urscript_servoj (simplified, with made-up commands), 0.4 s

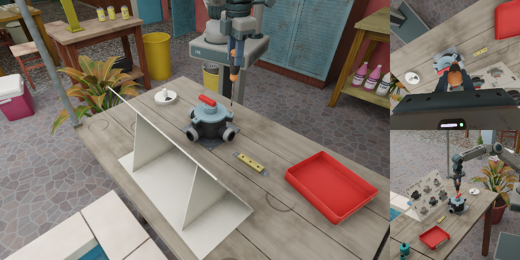R joints -10 49 49 61 -34 83 -94, 590 338 294, 0 0 -100, 58 81 0, 30. Torso joints 593. Camera 1201 613 581, -63 -44 -65, -55 83 -3
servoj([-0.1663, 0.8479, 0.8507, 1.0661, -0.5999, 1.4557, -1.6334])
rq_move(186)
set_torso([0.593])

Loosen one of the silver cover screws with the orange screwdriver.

servoj([-0.2554, 0.7867, 0.6365, 1.0694, -0.4424, 1.4130, -0.7113])
rq_move(208)
